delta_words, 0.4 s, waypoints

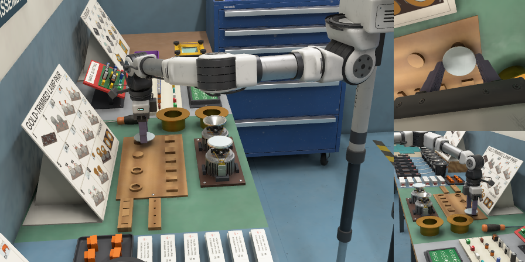R -179 705 1457, 1 100 1, -6 -1 100, 62. Base. Camera 741, -1 43 90, 100 2 0

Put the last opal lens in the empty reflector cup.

R right 133 up 77 near 30 tipaway 0 close 6 B500500500
